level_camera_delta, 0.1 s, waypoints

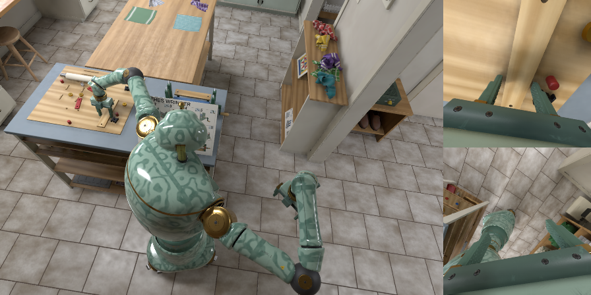R 345 946 345, 1 100 0, 61 0 -79, 110. L -589 1197 963, -3 98 -18, 99 0 -15, 58. Base. Camera 1219, 7 84 54, 100 -9 0

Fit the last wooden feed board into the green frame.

R501501501500500501500 L500499500500500499460 B500500500
